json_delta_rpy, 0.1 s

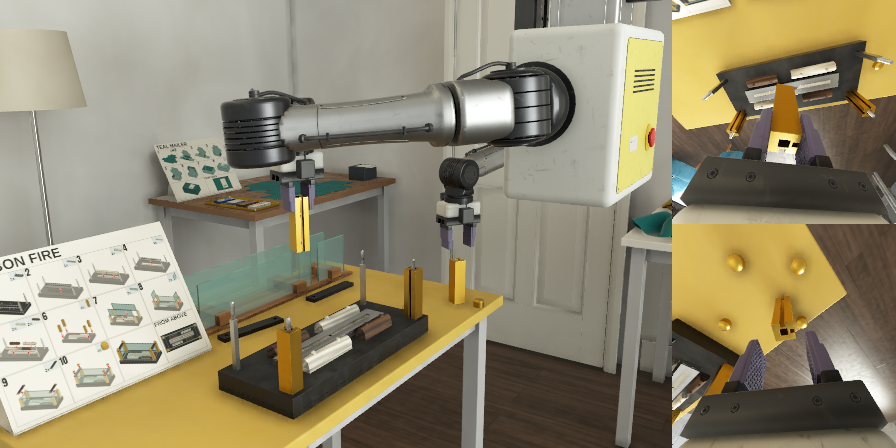R 354 -241 957, 0 0 -100, -56 -83 0, 50. L 489 205 1120, 1 0 -100, -39 -92 0, 30. Base. Camera -319 1151 1369, 59 -78 -23, -80 -60 -3

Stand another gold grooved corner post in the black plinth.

{"left": {"position": {"x": -0.1, "y": 28.5, "z": -2.4}, "rotation": {"roll": 0.1, "pitch": -0.1, "yaw": 3.2}, "grip": 0.00}}
